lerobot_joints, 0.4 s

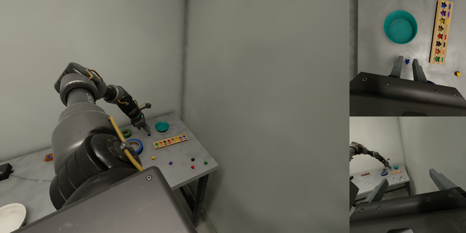R joints 70 51 -43 142 -44 -4 -78, 422 -73 446, 28 94 -20, 96 -27 9, 110. L joints 41 94 -88 73 -20 27 -110, 323 761 43, 41 -11 -90, -25 -97 0, 26. Torso joints 815. Camera 95 76 675, 41 69 -60, 86 -51 0
{"right_j1.pos": 70.1, "right_j2.pos": 51.0, "right_j3.pos": -42.6, "right_j4.pos": 141.7, "right_j5.pos": -43.8, "right_j6.pos": -4.4, "right_j7.pos": -78.0, "right_grip.pos": 100, "left_j1.pos": 40.9, "left_j2.pos": 94.4, "left_j3.pos": -88.2, "left_j4.pos": 72.5, "left_j5.pos": -20.2, "left_j6.pos": 26.9, "left_j7.pos": -110.1, "left_grip.pos": 24, "t1.pos": 814.8}

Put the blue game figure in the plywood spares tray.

{"right_j1.pos": 70.1, "right_j2.pos": 51.0, "right_j3.pos": -42.6, "right_j4.pos": 141.7, "right_j5.pos": -43.8, "right_j6.pos": -4.4, "right_j7.pos": -78.0, "right_grip.pos": 100, "left_j1.pos": 40.4, "left_j2.pos": 93.6, "left_j3.pos": -88.5, "left_j4.pos": 71.8, "left_j5.pos": -19.7, "left_j6.pos": 26.7, "left_j7.pos": -110.6, "left_grip.pos": 24, "t1.pos": 814.8}
